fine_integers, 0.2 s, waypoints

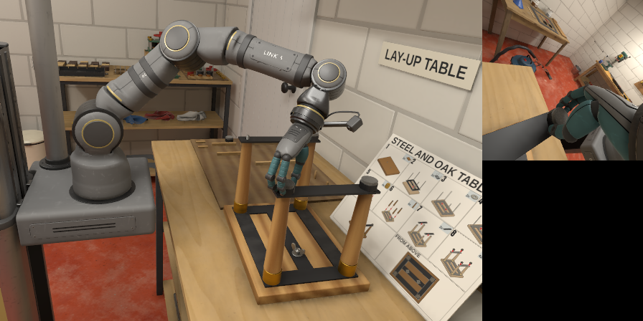R 404 -276 257, 0 -1 -100, -88 -48 0, 28, tips 12 19 104, 20 59 105, 4 60 105. Base. Camera 119 -835 571, 30 87 -40, 95 -29 9
40415,-27632,25749,26959,-16000,68,2805,1230,1887,10410,2050,5918,10480,422,5985,10458,0,0,0

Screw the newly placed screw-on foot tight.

40380,-27521,25816,27824,-14446,75,2925,1239,1853,10409,2053,6008,10474,430,6082,10455,3,-11,-3
